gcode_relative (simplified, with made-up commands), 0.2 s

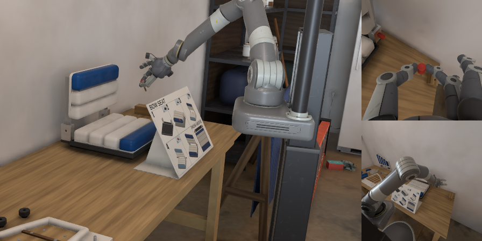R 634 -460 228, 69 -31 -65, 4 -88 47, 14, tips 0 -20 175, 30 95 176, 0 17 178, -30 95 176. Base. Camera 137 1715 679, 13 -95 -28, -99 -15 7

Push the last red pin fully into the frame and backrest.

G91 G1 X-1.1 Y45.7 Z8.5 A-4.0 B2.4 C0.2 S0.4
